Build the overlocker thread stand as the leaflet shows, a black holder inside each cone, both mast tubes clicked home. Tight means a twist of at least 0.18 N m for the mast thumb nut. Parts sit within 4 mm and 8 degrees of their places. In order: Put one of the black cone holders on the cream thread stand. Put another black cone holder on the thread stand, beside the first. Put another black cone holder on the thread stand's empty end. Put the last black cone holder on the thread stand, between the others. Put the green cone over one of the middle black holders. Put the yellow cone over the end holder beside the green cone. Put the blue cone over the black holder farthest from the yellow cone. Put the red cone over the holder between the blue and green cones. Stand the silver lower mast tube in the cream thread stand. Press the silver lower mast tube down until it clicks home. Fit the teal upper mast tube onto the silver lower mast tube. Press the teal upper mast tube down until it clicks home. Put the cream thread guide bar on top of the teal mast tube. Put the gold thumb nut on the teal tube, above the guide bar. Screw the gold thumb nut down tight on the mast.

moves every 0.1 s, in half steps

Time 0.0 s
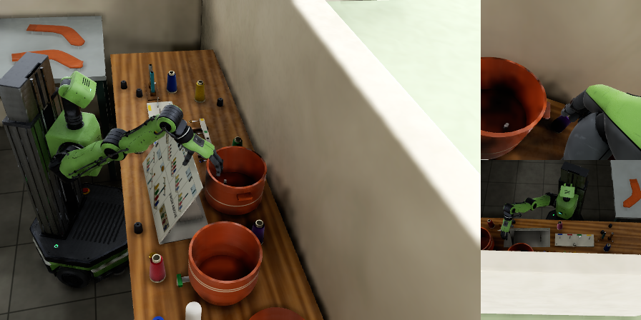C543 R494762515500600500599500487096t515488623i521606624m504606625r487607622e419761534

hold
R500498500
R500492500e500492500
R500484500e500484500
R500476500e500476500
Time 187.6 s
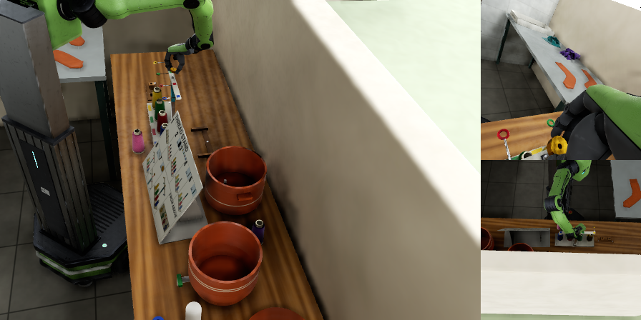C543 R455752646484599498416488553019t514527624i524561625m506562625r490544555e476648599

hold
hold
hold
R500498500
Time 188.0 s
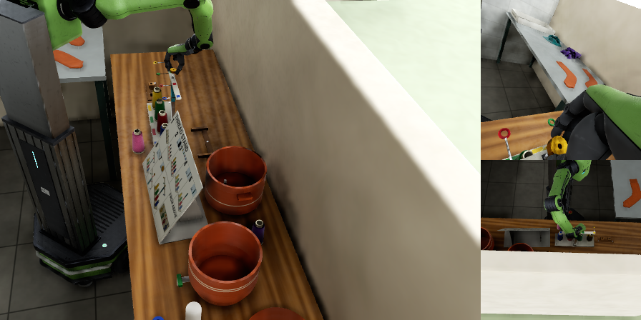C543 R455752646484599498416488553019t514527624i524561625m506562625r490544555e476648600

R498490502e500490500
R498478502e500478502
R500474500e500472500
R500480498e500480500
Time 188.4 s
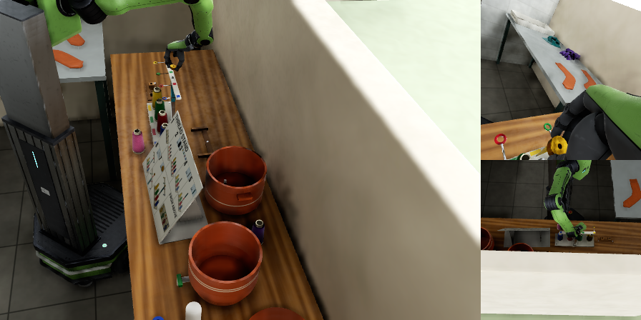C543 R455748647484599498416488553019t514527624i524561625m506562625r490544555e475644600

hold
hold
hold
hold
hold
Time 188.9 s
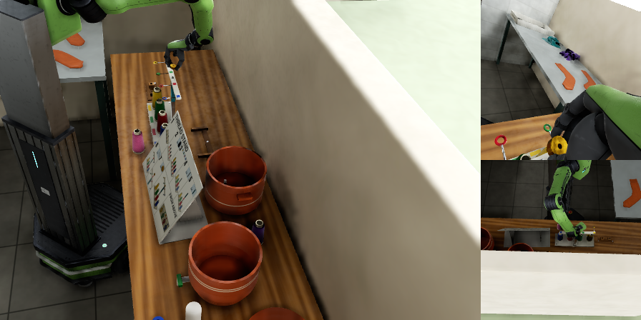C543 R455747646484599498416488553019t514527624i524561625m506562625r490544555e476643600

R500504498503486495500
R500510498506474492500
R498512498506470492500
R498510498506470492500
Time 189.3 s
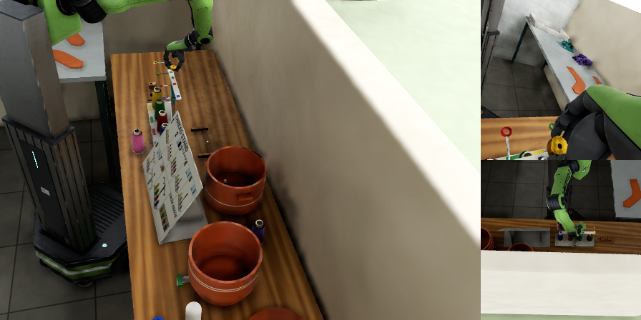C543 R455749646488599499410489542019t514527624i524561625m506562625r490544555e475642605

R498510498505468495500
R498510498505474495500
R496516499505496493500
R496520499502518491500
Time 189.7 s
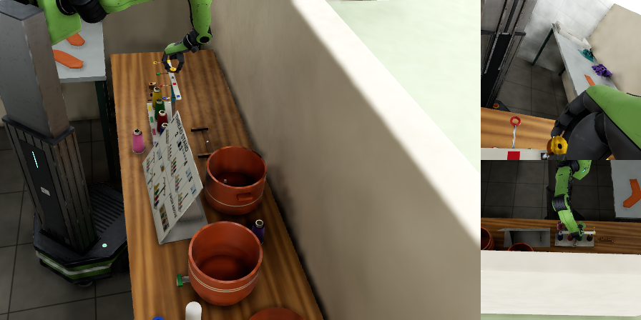C543 R455752646493600502403493524019t514527624i524561625m506562625r490544555e474642611

R498518498501530494500
R500512498501534496500
R500510500500532498500
R498508500500528498500
